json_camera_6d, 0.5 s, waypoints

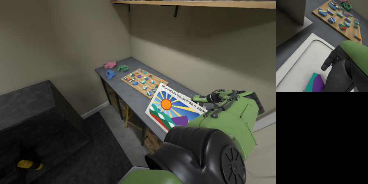R 462 123 773, -3 71 70, -73 -49 47, 36, tips 15 12 125, 15 82 126, 6 44 74, -10 40 66. Base. Head -40 45. Camera 688, 0 -71 -71
{"arm": {"position": [0.462, 0.123, 0.773], "rotation": [-0.679, 0.501, -0.537, -0.734, -0.490, 0.471], "gripper": 0.036, "thumb": [0.015, 0.012, 0.125], "index": [0.015, 0.082, 0.126], "middle": [0.006, 0.044, 0.074], "ring": [-0.010, 0.040, 0.066]}, "base": [0.000, 0.000, 0.000], "head": [-0.698, 0.786]}

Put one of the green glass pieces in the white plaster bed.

{"arm": {"position": [0.462, 0.099, 0.749], "rotation": [-0.679, 0.501, -0.536, -0.733, -0.490, 0.471], "gripper": 0.035, "thumb": [0.015, 0.012, 0.125], "index": [0.015, 0.082, 0.126], "middle": [0.006, 0.044, 0.073], "ring": [-0.010, 0.040, 0.065]}, "base": [0.000, 0.000, 0.000], "head": [-0.695, 0.786]}
